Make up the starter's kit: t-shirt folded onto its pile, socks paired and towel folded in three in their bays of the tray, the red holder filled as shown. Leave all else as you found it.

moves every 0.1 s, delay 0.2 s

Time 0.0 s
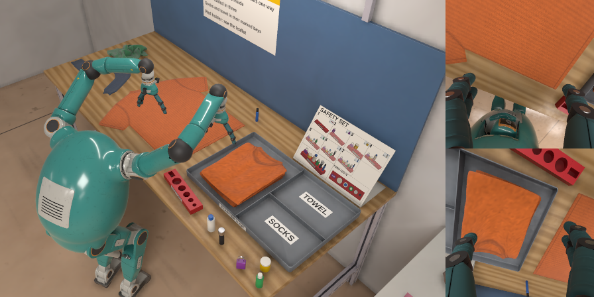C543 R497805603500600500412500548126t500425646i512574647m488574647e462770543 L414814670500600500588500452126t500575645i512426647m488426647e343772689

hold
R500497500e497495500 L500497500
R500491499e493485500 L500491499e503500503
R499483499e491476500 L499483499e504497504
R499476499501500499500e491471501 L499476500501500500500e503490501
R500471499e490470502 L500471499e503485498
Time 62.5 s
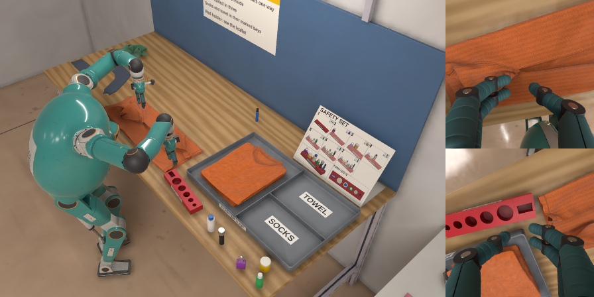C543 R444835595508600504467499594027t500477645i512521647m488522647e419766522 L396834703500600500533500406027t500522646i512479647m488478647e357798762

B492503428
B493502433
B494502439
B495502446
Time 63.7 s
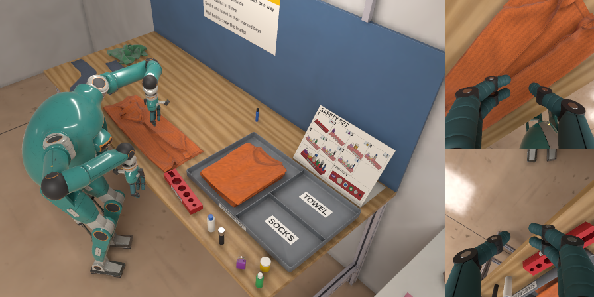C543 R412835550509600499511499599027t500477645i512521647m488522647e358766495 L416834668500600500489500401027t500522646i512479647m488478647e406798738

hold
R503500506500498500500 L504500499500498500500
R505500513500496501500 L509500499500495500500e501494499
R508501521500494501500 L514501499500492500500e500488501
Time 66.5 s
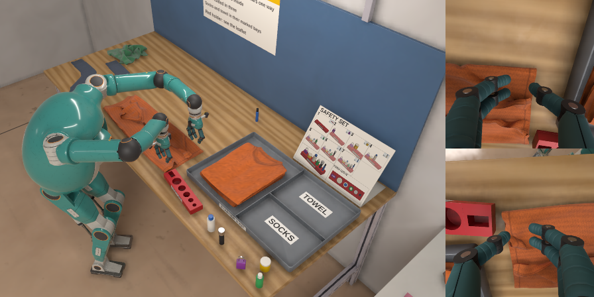C543 R431851619500600500436500577028t500477645i512521647m488522647e411775549 L468851651499600500564500423027t500522646i512479647m488478647e423800710

hold
L500501500
R500504499 L498504498
R500509498 L496509495
R500515498 L495514494
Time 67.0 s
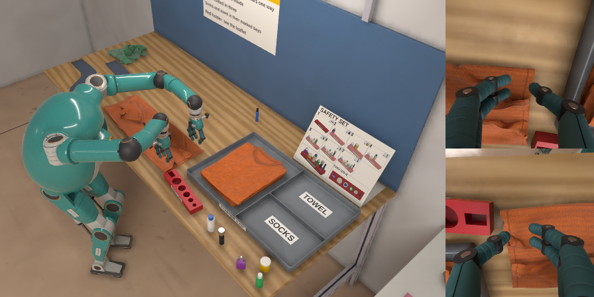C543 R431852619500600500436500577028t500477645i512521647m488522647e411775550 L469852651500600500564500424027t500522646i512479647m488478647e423800710

R500518498 L495518494
R500519499 L496520495
R500517500 L498519497
R500513500 L499515499
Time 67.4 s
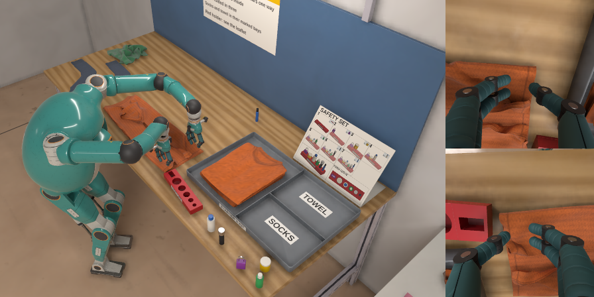C543 R431858619500600500436500577028t500477645i512521647m488522647e412778549 L467858649500600500565500424027t500522646i512479647m488478647e423803709

R500509499 L500510500
L500506501
hold
R500500501 L500500500
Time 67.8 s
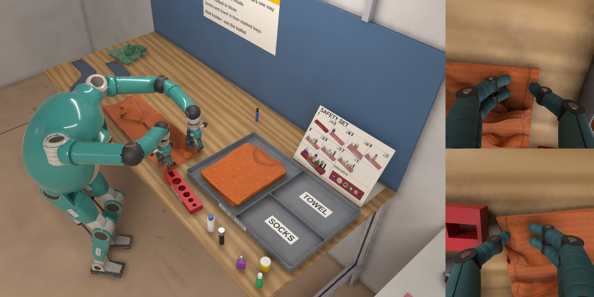C543 R431863618500600500436500577027t500477645i512521647m488522647e412782550 L466864648500600500564500424027t500522646i512479647m488478647e422807709

hold
Li500499500
hold
R500501500 L500501500
R500503500 L500503500
R500503500 L500504500
hold
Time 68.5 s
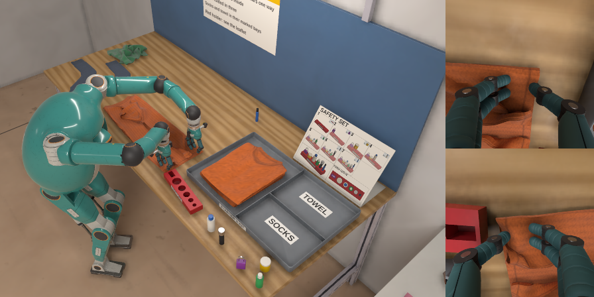C543 R431864619500600500436500577027t500477645i512521647m488522647e412782550 L466865648500600500565500424027t500522646i512478647m488478647e422807709

R500501500 Lt500501500
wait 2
R500502500 L500503500
R501504500 L500504500t500501500
Ri500501500
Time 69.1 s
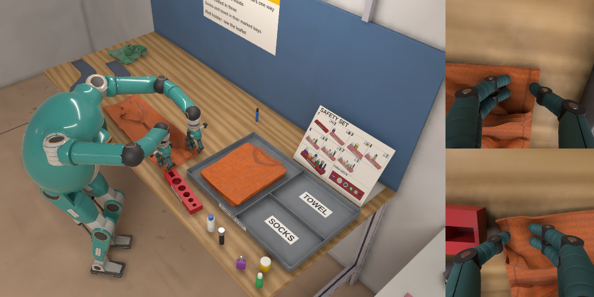C543 R431865619500600500436500577027t500477645i512521647m488522647e412783550 L466865648500600500565500424027t500523645i512478647m488479647e422807709

Lm500499500
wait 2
R500503500
L500504500
Rt500499501
hold
Ri500502500
Lm500499501
Rt500501500i500501500
R500504500t500504499i500497500m500497500 L500504501t500497499i500502499m500502499
R499504501t500508498i500494499m500494499 L499505502t500492498i500506499m500505499
Rt500512496i500491498m500491497 Lt500487496i500510497m500509497
R499504501t500515494i500488496m500488496 L499504502t500483493i500513496m500513496
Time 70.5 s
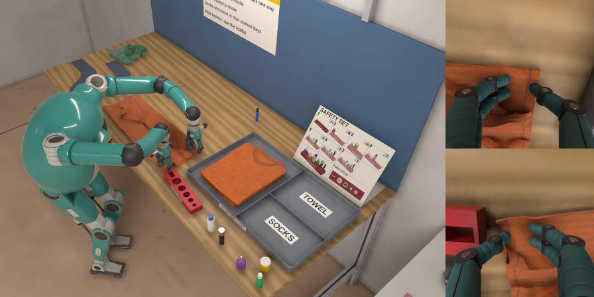C543 R431865619500600500436500577026t500478645i512521646m488521646e412783550 L466865648500600500565500424027t500522645i512478646m488479646e422807709

R499503501i500490497m500490497 L499504502t500485494i500513496m500513496
R499502501t500508497i500492498m500492498 L499502501
R499501501t500505499i500494499 L499502501t500493498i500507499
R499501501t500507498i500493498m500493498 L499502502t500492497i500508498m500508498
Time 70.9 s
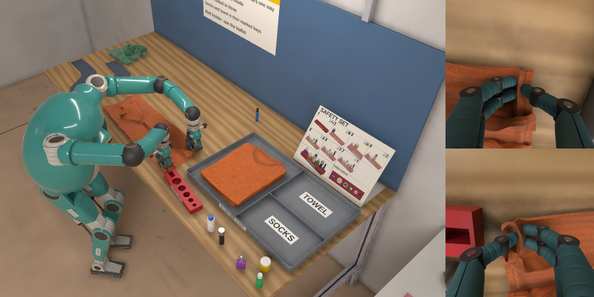C543 R431866619500600501436499576003t500491641i512512644m488512644e413783551 L465866649500600500565500424003t500509640i512489643m488489643e422808710

R499502502t500508498i500492498m500492498 L498502502t500491497i500508498
R499502502t500510496i500491497m500491497 L498502502t500489495i500510497m500509497
R499502502t500511495i500490496m500490496 L498503502t500487494i500510496m500510496
R498502501t500513494i500489496m500488496 L498503502i500511496m500511496
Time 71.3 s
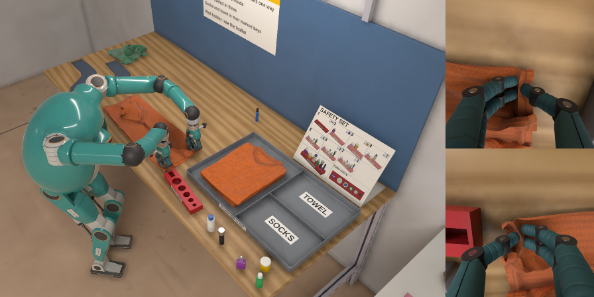C543 R430866620500600501436500576002t500492641i512510644m488511644e413783551 L465866649500600500564500424002t500509642i512490644m488490644e422808711

R498502501 Lt500486494
R499502501t500514493i500488495m500487495 L499503502
Li500512495
Rt500514494m500488495 Lt500485493m500512495
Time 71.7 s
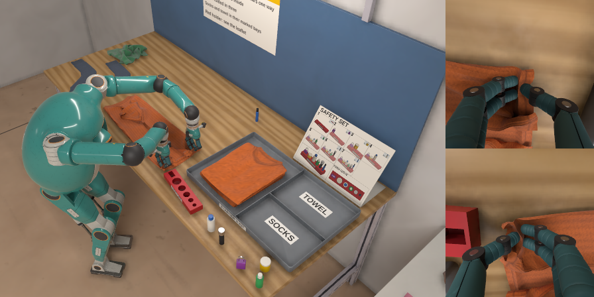C543 R430866621500600501436500577001t500492642i512510645m488510645e413783551 L464866650500600500564500424002t500509642i512490644m488490644e421808711

hold
Rt500514493i500488495m500487495 Li500513495
Rt500515493i500487495
hold
Rt500515492m500486494
Rt500516492i500487494
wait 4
R500500501 L499500501
R499496501 L499496501
R499490501 L499491502m500513495
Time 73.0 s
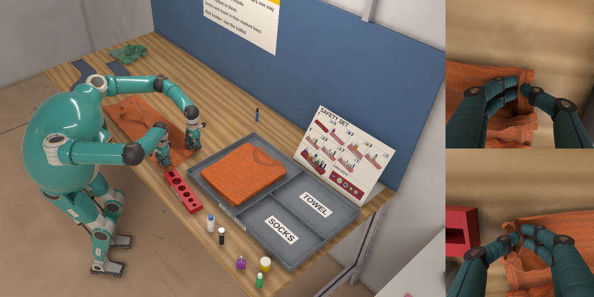C543 R430865621500600501436500576000t500492643i512509645m488510645e413783552 L464866650500600500564500424002t500509642i512490645m488490644e421807712

R499486501i500486494 L499486502
R498484503m500486494 L498484502t500485492i500514494
R497484504 L497485503
R496486504 L496486504t500484492
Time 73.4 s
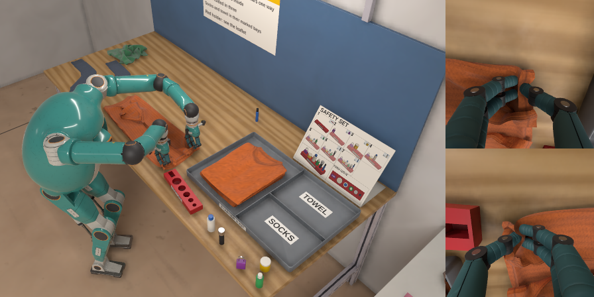C543 R429861621500600501436500576000t500494642i512507644m488509645e412781551 L464862651500600500565500424002t500508643i512490645m488491645e421806713

R496488504t500515492 L496488505m500513494
R497490504 L496491504
R498494503 L497494503
R499498502
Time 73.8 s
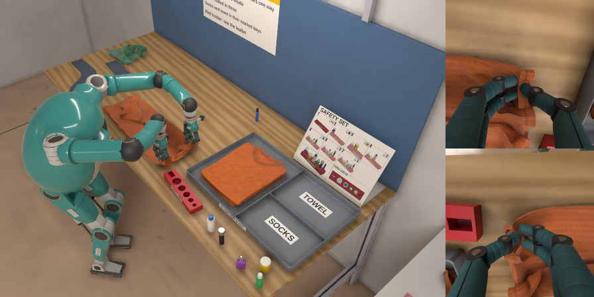C543 R428855623500600501436500577000t500494642i512507644m488508645e412777552 L462856652500600500564500424002t500508643i512490645m488490645e421803715

hold
hold
R500500500
L500500500
R499498501 L500497501
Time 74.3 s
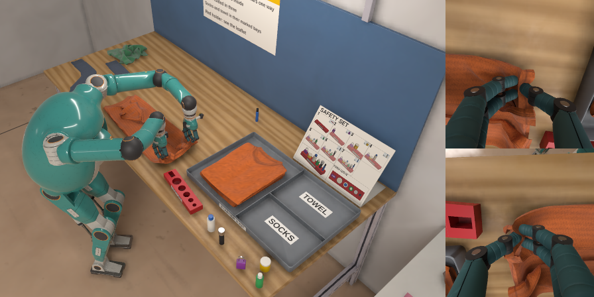C543 R427853624500600500436500577000t500494643i512507645m488508645e412776553 L462854653500600500564500424002t500508643i512490645m488490645e420802716

R498492502 L499492502
R496485504 L496486504
R494479506e497484504 L494480507
R492476508 L493476509
R491475510 L492475511
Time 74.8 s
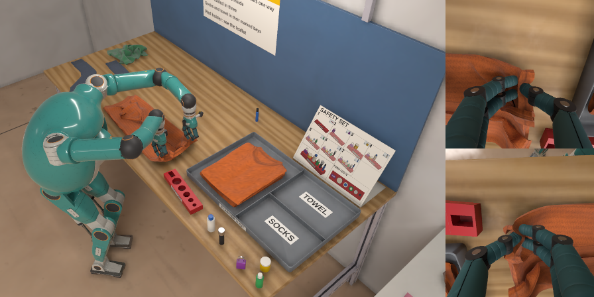C543 R426850625500600501436500577000t500494643i512507645m488508645e412774553 L461851654500600500564500424002t500508643i512490645m488490645e420800717

R490476512 L490475511
R490477512 L489476512
R489477514 L489477514
R487478515 L488479515e490481516
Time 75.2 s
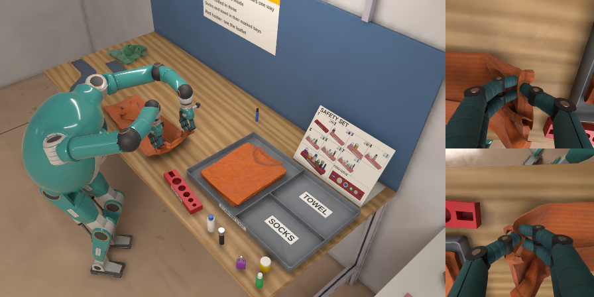C543 R422839629500600500436500577000t500494643i512507645m488508645e410767556 L457840659500600500564500423002t500508643i512490645m488490645e418795722

R486480515 L488480516e488477517
R487483515 L487483515
R489486513 L488486513
R491490510 L492490510
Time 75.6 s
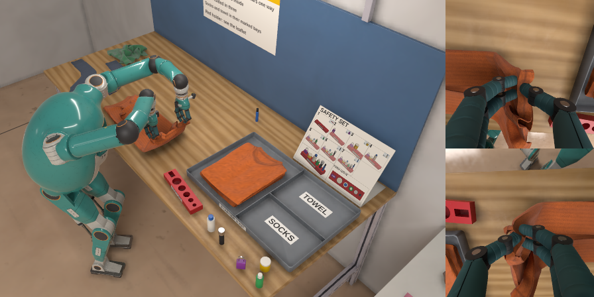C543 R417829635500600501436500577000t500494643i512507645m488508645e409761561 L452830665500600500564500424002t500508643i512490645m488490645e414787728

R495494506 L496494507
L498498503
hold
R500500500
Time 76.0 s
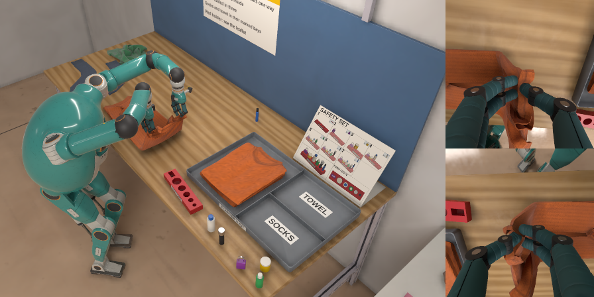C543 R413825640500600500436500577000t500494643i512507645m488508645e408759565 L448826670500600500564500423002t500508643i512490645m488490645e410784733

hold
hold
B497502500
B493506500
B489511500
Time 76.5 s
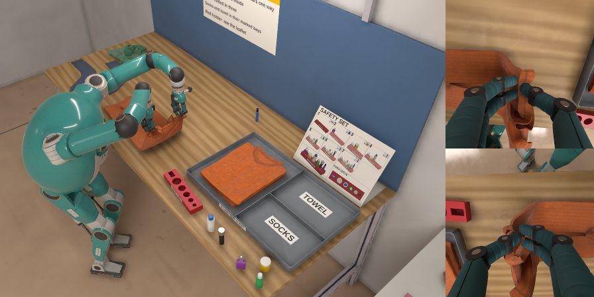C543 R413825640500600501436500577000t500494643i512507645m488508645e408758565 L448826670500600500564500423002t500508643i512490645m488490645e410784733

B484516500
B480520500
B476523500
B473525500
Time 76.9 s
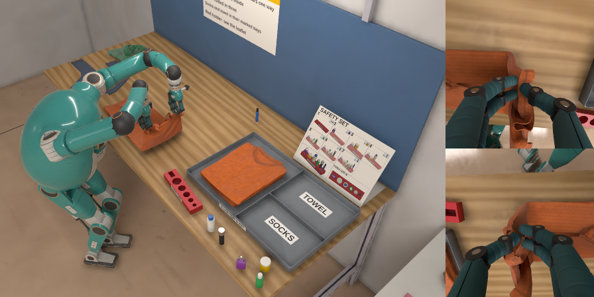C543 R408825646500600501436500577000t500494643i512507645m488508645e404759570 L443826676500600500564500423002t500508643i512490645m488490645e406784738

B470528500
B467531500
B465534500
B463536500
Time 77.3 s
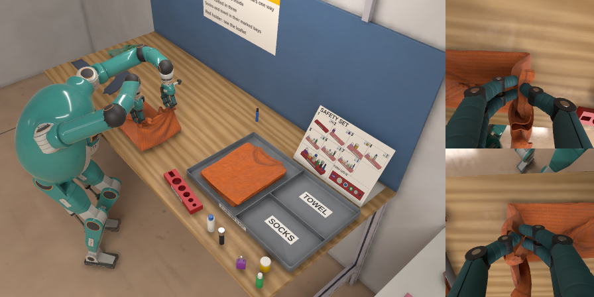C543 R396825659500600501436500577000t500494643i512507645m488508645e393759582 L432826689500600500564500423002t500508643i512490645m488490645e396784750

B462536500
B461537500
B461537500
B462537500
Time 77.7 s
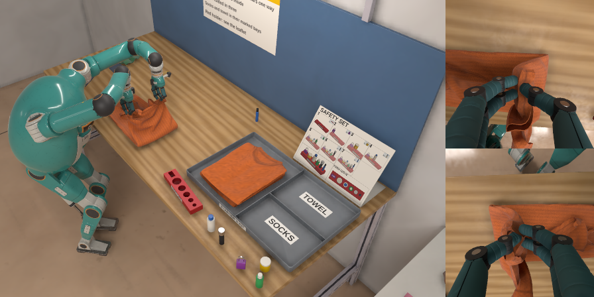C543 R382825677500600500436500577000t500494643i512507645m488508645e379759600 L417826707500600500564500423002t500508643i512490645m488490645e381784767

B462536500
B463535500
B465533500
B468531500
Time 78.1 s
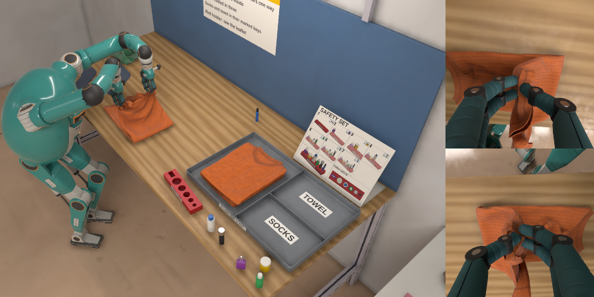C543 R366825695500600500436500577000t500494643i512507645m488508645e363758618 L402826725500600500564500423002t500508643i512490645m488490645e366784785

B471528500
B474525500
B477522500
B481518500
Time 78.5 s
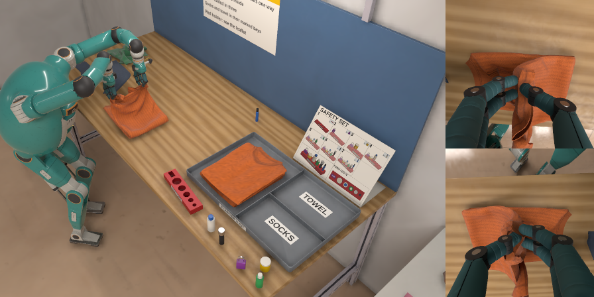C543 R354825710500600500436500577000t500494643i512507645m488508645e351758633 L389826740500600500564500423002t500508643i512490645m488490645e353784801

B485514500
B489510500
B494506500
hold
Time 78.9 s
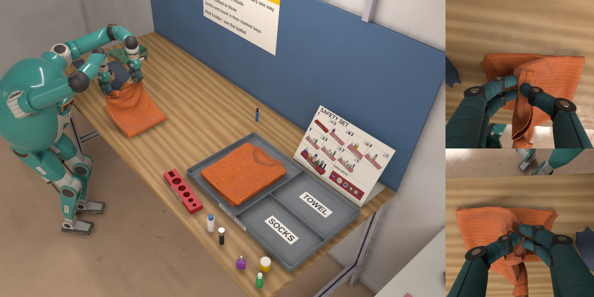C543 R347825718500600500436500577000t500494643i512507645m488508645e343758642 L382825748500600500564500423002t500508643i512490645m488490645e345784810

hold
hold
hold
hold
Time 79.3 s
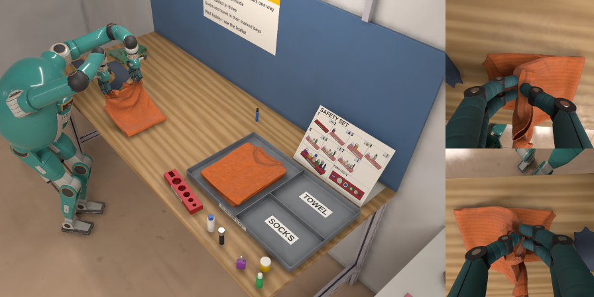C543 R346825719500600500436500577000t500494643i512507645m488508645e341758644 L382826749500600500564500423002t500508643i512490645m488490645e344784812

hold
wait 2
R500501500 L500501500
R498504502 L498504502
R496508505 L496508505
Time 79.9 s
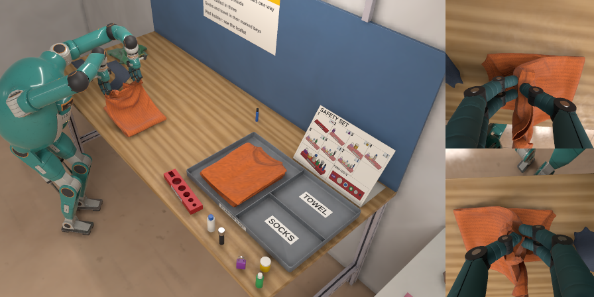C543 R346825719500600501436500577000t500494643i512507645m488508645e341759644 L382826749500600500564500423002t500508643i512490645m488490645e344784812

R494512508 L495512508
R493516509 L494516510
R493519509 L493519511
R493520510 L493520510
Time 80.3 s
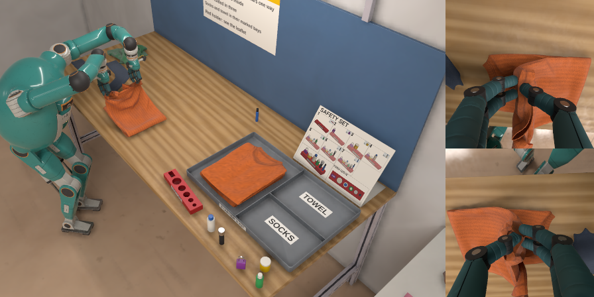C543 R344829721500600500436500577000t500494643i512507645m488508645e342760646 L380830751500600500564500423002t500508643i512490645m488490645e342785814

R493521510 L494520510
R493521509 L494520509
R494521508499500500500 L495521508
R494521507 L495521508
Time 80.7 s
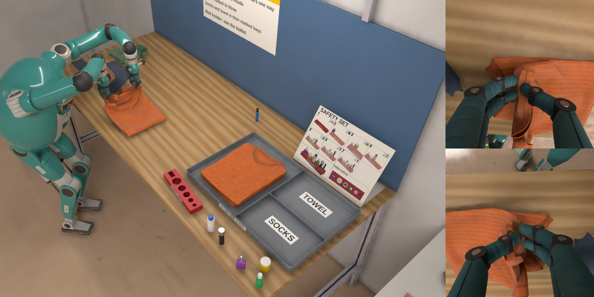C543 R341838726500600500436500577000t500494643i512507645m488508645e343764651 L377839756500600500564500424002t500508643i512490645m488490645e338788819

R495522507 L496521508
R495522507 L496521507
R496522506 L496522507
R496522505 L496523506
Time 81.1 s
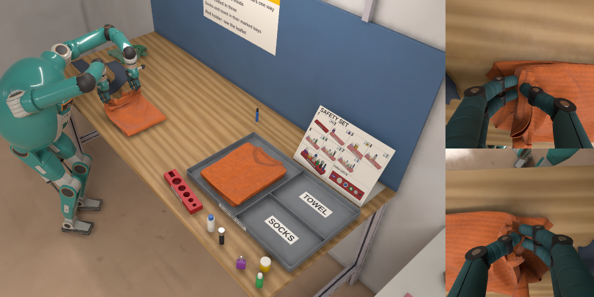C543 R339848729500600499436501577000t500494643i512507645m488508645e344769657 L375848759500600500564500424002t500508643i512490645m488490645e335791822

R496521505 L497521505
R497519504 L498518504
R498514503 L499514503
R499510502 L499510502
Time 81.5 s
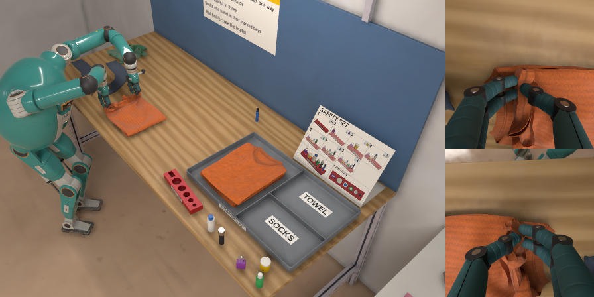C543 R337857731500600499436501577000t500494643i512507645m488508645e345774661 L374858762500600500564500424002t500508643i512490645m488490645e333794824

L500505501
L500502500
R500500500
hold
